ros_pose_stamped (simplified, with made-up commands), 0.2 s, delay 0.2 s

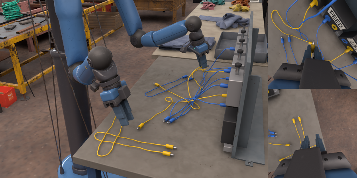R 406 -440 173, 37 -4 -93, -9 -100 1, 24. L 561 173 148, 24 19 -95, 63 -78 0, 13. Base. Camera 732 -1136 681, -35 82 -46, 93 37 -4
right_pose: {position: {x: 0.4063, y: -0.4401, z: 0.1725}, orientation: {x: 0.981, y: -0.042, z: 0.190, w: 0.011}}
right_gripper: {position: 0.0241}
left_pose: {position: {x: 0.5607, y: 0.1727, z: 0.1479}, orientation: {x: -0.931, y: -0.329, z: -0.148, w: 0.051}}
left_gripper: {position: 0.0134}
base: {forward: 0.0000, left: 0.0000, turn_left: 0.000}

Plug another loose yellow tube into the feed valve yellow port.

right_pose: {position: {x: 0.4064, y: -0.4399, z: 0.1726}, orientation: {x: 0.981, y: -0.042, z: 0.190, w: 0.011}}
left_pose: {position: {x: 0.6039, y: 0.1705, z: 0.1008}, orientation: {x: -0.978, y: -0.115, z: -0.172, w: 0.021}}
left_gripper: {position: 0.0000}
base: {forward: 0.0001, left: 0.0000, turn_left: 0.000}
